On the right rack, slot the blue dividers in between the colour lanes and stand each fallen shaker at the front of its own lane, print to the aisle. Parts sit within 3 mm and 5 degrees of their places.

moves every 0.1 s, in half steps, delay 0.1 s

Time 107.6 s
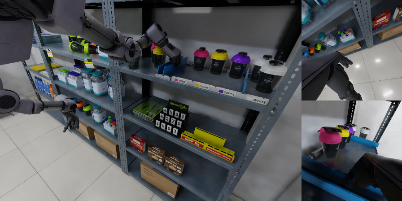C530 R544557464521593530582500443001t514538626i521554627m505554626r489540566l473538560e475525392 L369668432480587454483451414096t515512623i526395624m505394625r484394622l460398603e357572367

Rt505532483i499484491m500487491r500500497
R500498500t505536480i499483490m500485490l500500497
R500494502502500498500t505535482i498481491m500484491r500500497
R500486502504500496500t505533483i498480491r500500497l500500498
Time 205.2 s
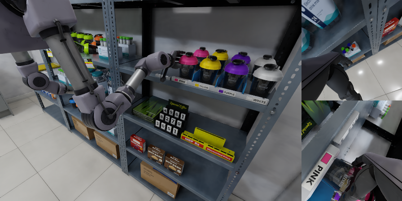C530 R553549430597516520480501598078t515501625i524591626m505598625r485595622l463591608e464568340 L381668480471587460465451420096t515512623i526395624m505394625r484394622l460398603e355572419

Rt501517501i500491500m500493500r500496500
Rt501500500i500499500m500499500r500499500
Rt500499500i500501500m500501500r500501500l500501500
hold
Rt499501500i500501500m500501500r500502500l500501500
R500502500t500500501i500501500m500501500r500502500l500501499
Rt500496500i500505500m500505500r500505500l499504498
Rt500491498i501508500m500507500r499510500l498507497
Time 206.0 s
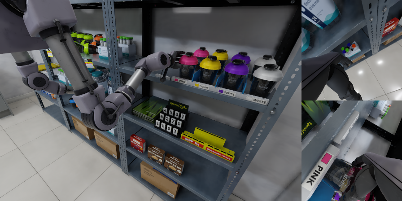C530 R553549430597516520480501598084t515497625i525593626m505600625r485597622l463592608e464568340 L381668480471587460465451420096t515512623i526395624m505394625r484394622l460398603e355572419

Rr499510500l499507497
Ri501507498r499509499l498510495
Rr500502500
Ri500504499r500499500
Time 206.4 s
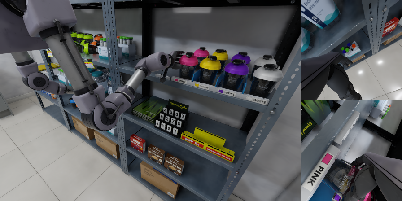C530 R553549430597516520480501598096t515489623i526601626m505606625r484608622l461598605e464568340 L381668480471587460465451420096t515512623i526395624m505394625r484394622l460398603e355572419

Rt501499500r500497500
hold
hold
hold
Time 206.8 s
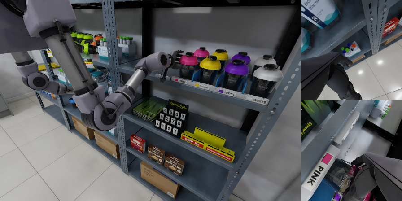C530 R553549430597516520480501598096t515488623i526605625m505607625r484606622l460602603e464568340 L381668480471587460465451420096t515512623i526395624m505394625r484394622l460398603e355572419

R496498498
R488498497
R474494496
R453488493
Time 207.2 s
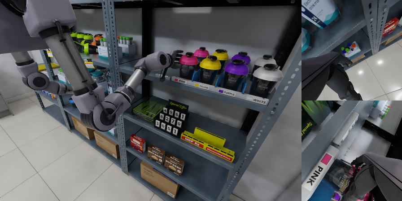C530 R552549430597516520480501598096t515488623i526605624m505607625r484606621l460602603e463568339 L381668480471587460465451420096t515512623i526395624m505394625r484394622l460398603e355572419

R441486483
R440488475502500500500
R450492463
R459500448502502498500
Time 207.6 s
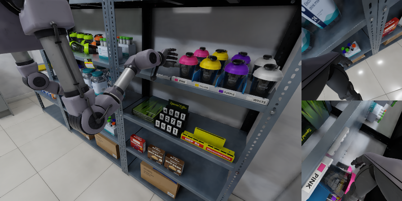C530 R540546426597516520480501598096t515488623i526605624m505607625r484606621l460602603e453570338 L381668480470587460465451420096t515512623i526395624m505394625r484394622l460398603e355572419

R473502450
R482502465498500500500
R491498483
R496500492
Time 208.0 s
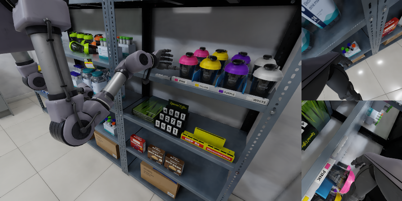C530 R533546417597515519480501598096t515488623i526605624m505607625r484606621l460602603e449568324 L381668480471587460465451420096t515512623i526395624m505394625r484394622l460398603e355572419

R498500496
R500500498
hold
hold
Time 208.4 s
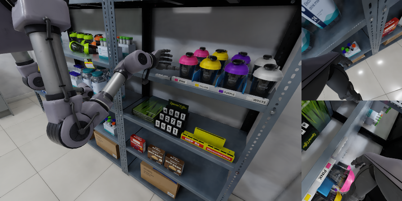C530 R532546415597515519480501598096t515488623i526605624m505607625r484606621l460603603e450567322 L381668480471587460465451420096t515512623i526395624m505394625r484394622l460398603e355572419

hold
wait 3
R500500500500498502500
hold
hold
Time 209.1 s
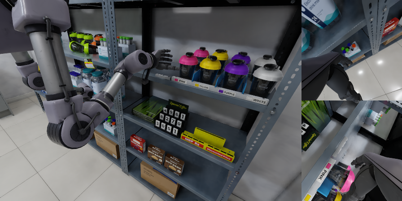C530 R532546416597516520479501598096t515488623i526605624m505607625r484606621l460603603e450567322 L381668480471587460465451420096t515512623i526395624m505394625r484394622l460398603e355572419

hold
hold
hold
hold
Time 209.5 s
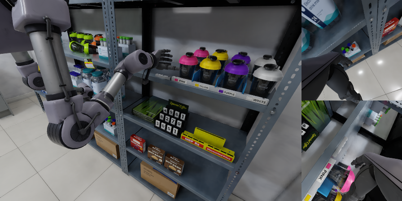C530 R532546415597516520479501598096t515488623i526605624m505607625r484606621l460602603e451567321 L381668480471587460465451420096t515512623i526395624m505394625r484394622l460398603e355572419

hold
hold
hold
hold
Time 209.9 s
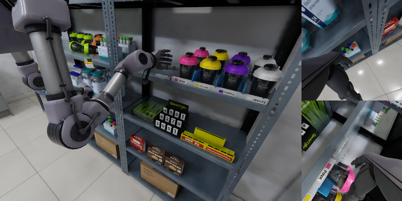C530 R532546416597516520479501598096t515488623i526605624m505607625r484606621l460602603e451567321 L381668480471587460465451420096t515512623i526395624m505394625r484394622l460398603e355572419

done
